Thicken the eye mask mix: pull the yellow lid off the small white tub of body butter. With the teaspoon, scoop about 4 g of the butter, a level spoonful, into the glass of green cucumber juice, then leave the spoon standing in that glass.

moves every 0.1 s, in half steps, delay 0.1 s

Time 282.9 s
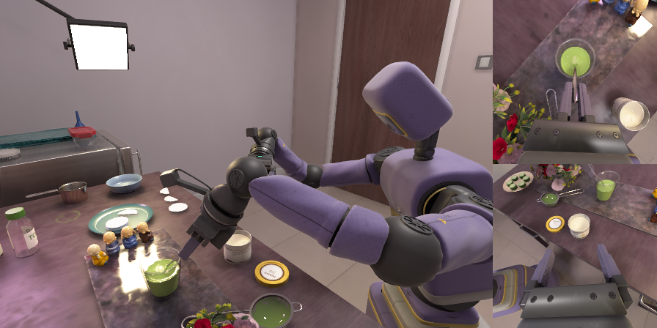C519 R504572408477550416404500526067e556585461 L472579353441580510528508596009e549555323

hold
L504498500
hold
hold
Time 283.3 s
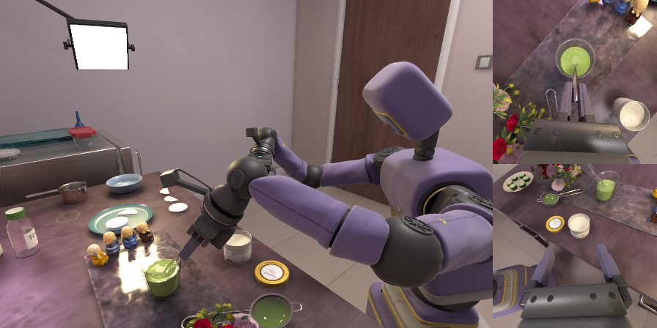C519 R504572408477550416404500526067e556585461 L472579353441580510528508596009e549555323

L504498502500500500519
hold
hold
hold
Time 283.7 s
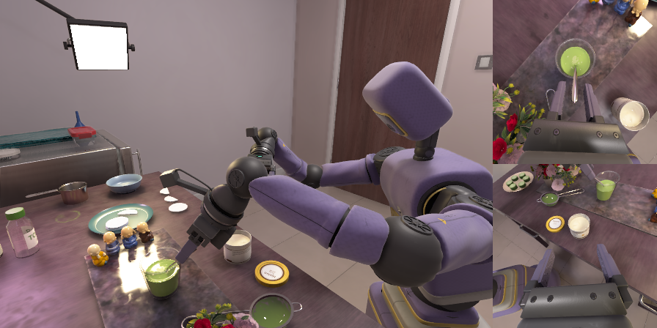C519 R504572408477550416404500526067e556585461 L472579353441580510528508596028e549555323

hold
L511490501
L519476498500500500503
L528460496
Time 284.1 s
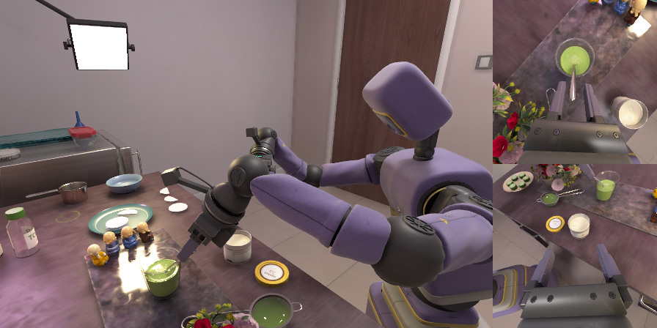C519 R504572408477550416404500526067e556585461 L474577353441580510528508596028e550554322

L535448496500500500515
L540440494
L545434494500500500520
L539442496
